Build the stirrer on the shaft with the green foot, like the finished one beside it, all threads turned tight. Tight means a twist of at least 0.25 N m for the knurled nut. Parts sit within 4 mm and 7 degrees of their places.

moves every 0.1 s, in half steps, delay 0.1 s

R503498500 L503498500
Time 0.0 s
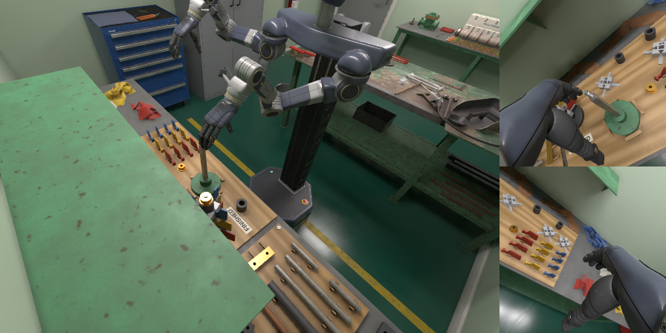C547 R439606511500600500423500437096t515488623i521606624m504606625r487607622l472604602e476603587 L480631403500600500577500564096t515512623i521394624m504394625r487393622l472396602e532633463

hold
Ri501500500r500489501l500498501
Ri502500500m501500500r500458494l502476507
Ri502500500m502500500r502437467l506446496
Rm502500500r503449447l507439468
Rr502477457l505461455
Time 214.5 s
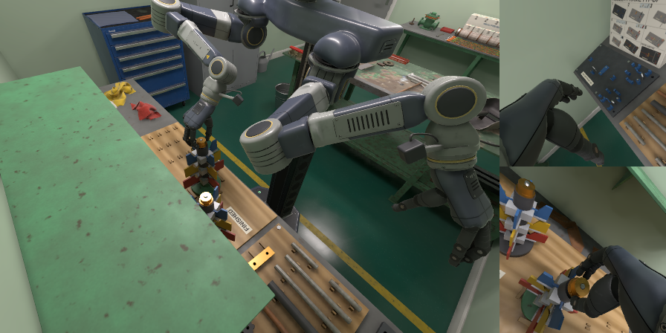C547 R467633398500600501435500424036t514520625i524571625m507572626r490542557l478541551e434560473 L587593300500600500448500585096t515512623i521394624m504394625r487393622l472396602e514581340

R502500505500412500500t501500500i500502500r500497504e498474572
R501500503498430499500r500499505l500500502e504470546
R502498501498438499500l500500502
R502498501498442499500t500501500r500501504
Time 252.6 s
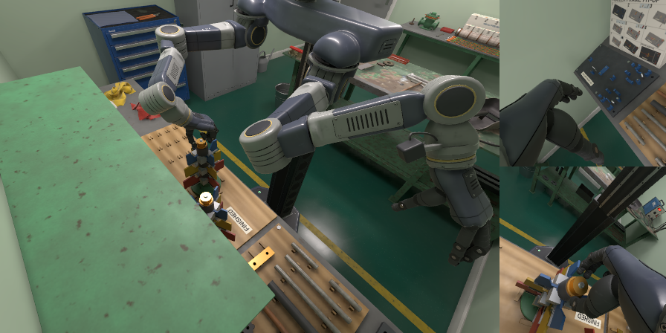C547 R467634399500600500579500561039t515520624i524573626m507574625r490540566l478539559e441576454 L587593300500600500448500585096t515512623i521394624m504394625r487393622l472396602e514581340

R501498503500502500500t500505500i500493499m500495500
Rt500499500i500493499m500495500
R500500504500502500500t500499500i500496500m500495500
R500500504499502502500i500499500m500495500
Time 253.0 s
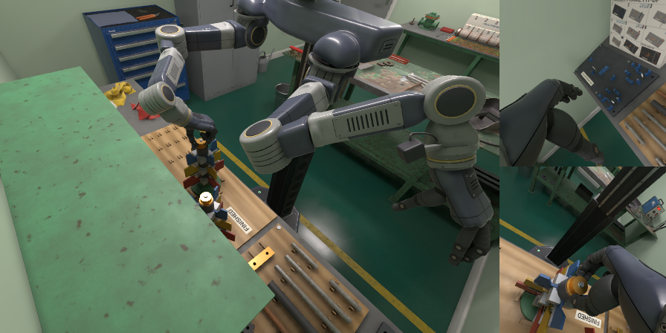C547 R467634399500600500579500561028t515523625i524566626m507567625r490540566l478539559e441576454 L587593300500600500448500585096t515512623i521394624m504394625r487393622l472396602e514581340

R501500503499502502500m500495500
R499500502500502500500t501510498i499494498m500496498r500500499
R499500502t501514497i499492498m499495497r500500497l501500498
R499500502500502500500t501514497i499492498m499494497
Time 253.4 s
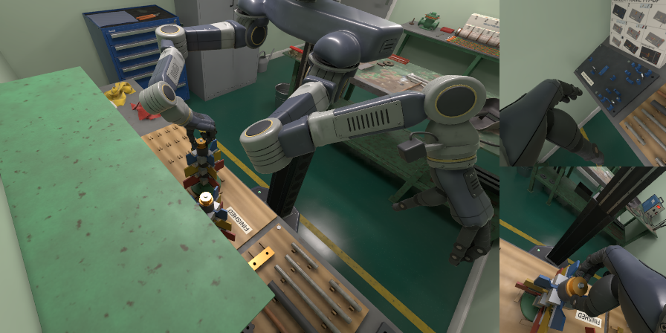C547 R467634399500600500580500560027t515523625i524565626m507564626r490540566l478539559e440576454 L587593300500600500448500585096t515512623i521394624m504394625r487393622l472396602e514581340

R501500503500514500500t501514497i499492498m499493497r500500497l501500497
R502498501497532501500t502514497i498491498m500492497r500500497e488500521
R502500501497558501500t502516496m500491497r500501498l500501498
R502500501499584502500t502517496i498490497r500501498e469504572
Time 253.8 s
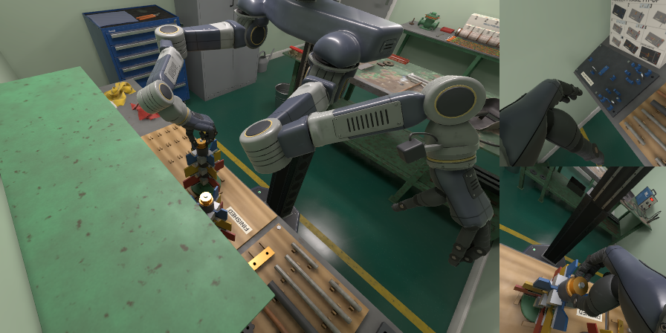C547 R467634399500600500587500550025t514525624i524564626m506565625r490540562l479539556e439576457 L587593300500600500448500585096t515512623i521394624m504394625r487393622l472396602e514581340

R499500502500602500500t502518496m499490497l500501499
R499500502498608499500t502520495i498489497l500500499e471504600
R499500502498608499500e479490603
R499500502499608502500t502522493i498489496m500489495r500501499l500500499
